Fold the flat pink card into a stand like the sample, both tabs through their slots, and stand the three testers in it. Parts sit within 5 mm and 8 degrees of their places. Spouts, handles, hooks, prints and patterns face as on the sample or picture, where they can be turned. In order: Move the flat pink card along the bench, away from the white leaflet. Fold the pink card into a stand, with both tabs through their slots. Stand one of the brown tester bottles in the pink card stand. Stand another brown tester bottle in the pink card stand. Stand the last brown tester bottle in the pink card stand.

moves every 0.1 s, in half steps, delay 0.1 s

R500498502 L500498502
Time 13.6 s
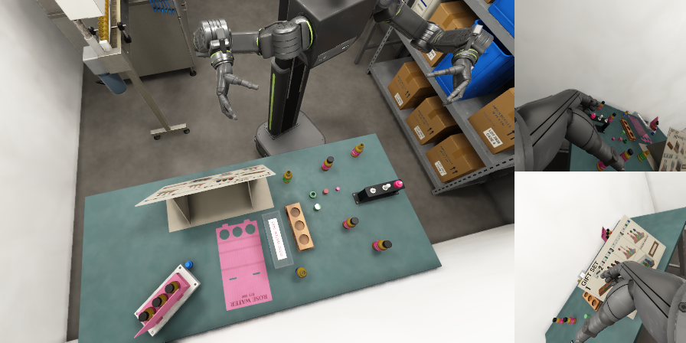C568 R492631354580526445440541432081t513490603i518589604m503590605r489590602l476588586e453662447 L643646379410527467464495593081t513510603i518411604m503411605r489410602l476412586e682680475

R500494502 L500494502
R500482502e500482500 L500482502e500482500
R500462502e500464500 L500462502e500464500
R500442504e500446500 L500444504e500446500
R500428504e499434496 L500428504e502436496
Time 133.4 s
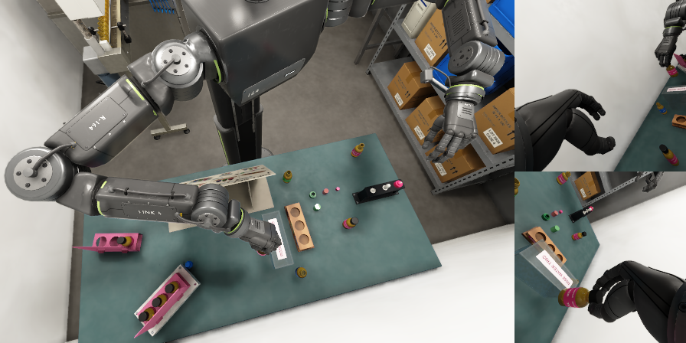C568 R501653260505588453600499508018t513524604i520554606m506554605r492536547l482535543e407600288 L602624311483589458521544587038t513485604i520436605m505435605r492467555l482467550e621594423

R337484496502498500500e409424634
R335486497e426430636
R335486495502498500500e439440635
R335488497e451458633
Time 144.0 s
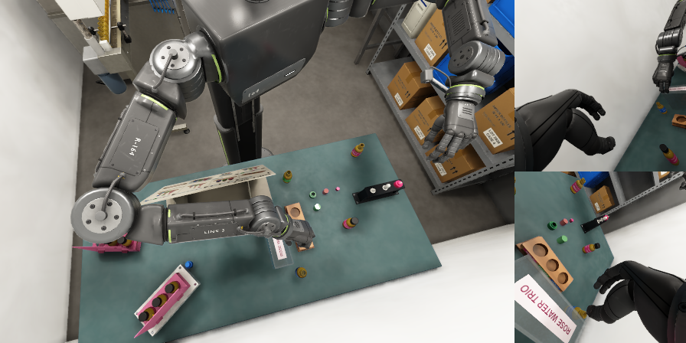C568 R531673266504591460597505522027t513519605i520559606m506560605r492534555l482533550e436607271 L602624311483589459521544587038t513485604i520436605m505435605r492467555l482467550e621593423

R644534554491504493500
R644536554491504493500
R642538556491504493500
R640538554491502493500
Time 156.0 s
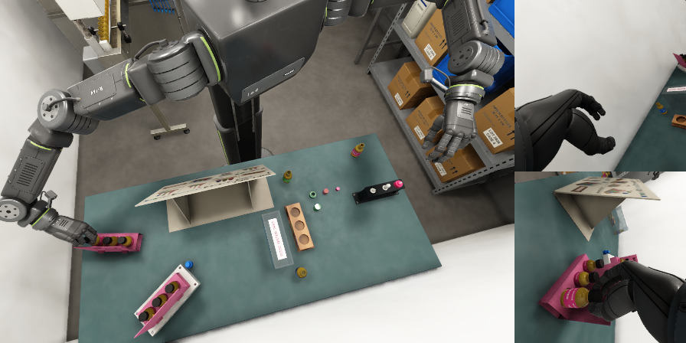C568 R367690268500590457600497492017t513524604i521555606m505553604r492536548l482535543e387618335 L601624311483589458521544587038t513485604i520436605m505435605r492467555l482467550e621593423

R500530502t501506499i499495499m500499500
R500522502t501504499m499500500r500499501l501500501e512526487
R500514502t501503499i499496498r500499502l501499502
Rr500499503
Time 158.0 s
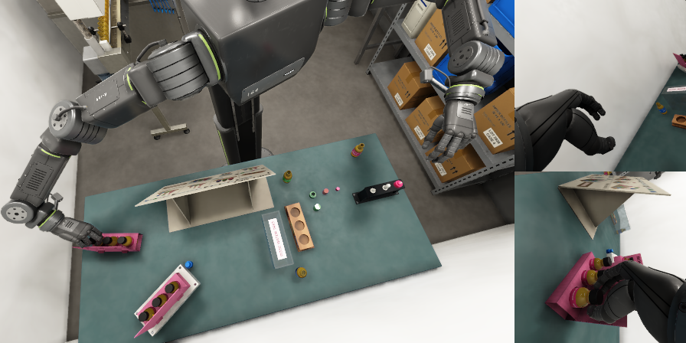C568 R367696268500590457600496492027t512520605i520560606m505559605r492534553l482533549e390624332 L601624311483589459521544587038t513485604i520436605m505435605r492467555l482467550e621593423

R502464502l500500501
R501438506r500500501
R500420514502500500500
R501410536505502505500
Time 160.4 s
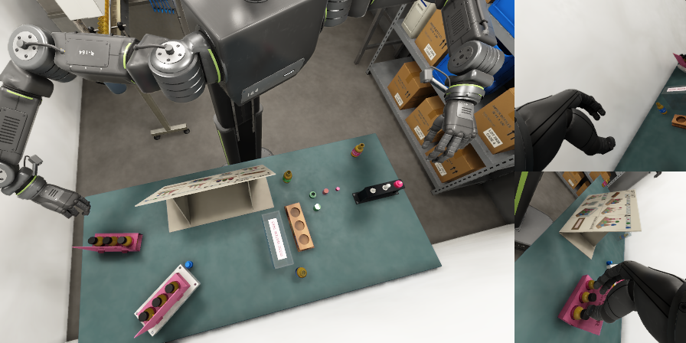C568 R368671288487595471599509487027t513520605i520559606m505559605r492534555l482533550e384596358 L601624311483589458521544587038t513485604i520436605m505435605r492467555l482467550e621594423

done
